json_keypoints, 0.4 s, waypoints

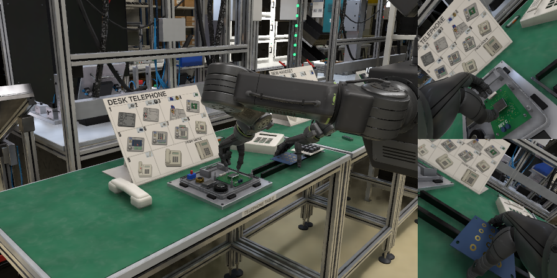R 519 -202 16, 14 24 -96, 99 -1 14, 81, tips 13 -13 102, 18 89 104, 3 87 105, -11 88 102, -23 86 87. L 536 92 75, -1 -2 -100, -100 0 1, 31, tips 13 -17 104, 20 -61 105, 5 -62 105, -8 -34 56, -18 -33 50. Base. Camera -203 983 506, 66 -70 -29, -73 -69 0
{"right": {"points": [503.0, -230.8, 131.3, 469.7, -201.3, 9.0, 569.3, -202.3, 23.0], "thumb": [13.2, -12.9, 102.4], "index": [18.1, 89.5, 103.8], "middle": [3.2, 87.1, 104.8], "ring": [-10.7, 88.0, 101.9], "little": [-23.4, 86.3, 86.6]}, "left": {"points": [537.7, 94.3, 194.6, 510.3, 92.1, 75.0, 561.7, 92.2, 74.2], "thumb": [12.6, -17.4, 104.4], "index": [20.2, -61.2, 105.3], "middle": [5.5, -61.5, 105.3], "ring": [-8.5, -33.8, 55.5], "little": [-18.3, -32.6, 50.3]}, "base": [0.0, 0.0, 0.000]}

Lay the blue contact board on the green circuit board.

{"right": {"points": [502.8, -231.5, 147.7, 474.0, -201.9, 26.0, 565.0, -202.8, 39.0], "thumb": [12.8, -6.6, 104.5], "index": [18.1, 86.5, 104.9], "middle": [3.3, 85.2, 105.0], "ring": [-10.6, 86.4, 102.3], "little": [-24.3, 84.6, 87.1]}, "left": {"points": [537.9, 94.2, 194.5, 510.4, 92.0, 74.9, 561.9, 92.1, 74.2], "thumb": [12.7, -17.3, 104.4], "index": [20.2, -61.3, 105.3], "middle": [5.5, -61.6, 105.3], "ring": [-8.5, -33.8, 55.3], "little": [-18.2, -32.5, 50.3]}, "base": [-0.1, -0.2, 0.000]}
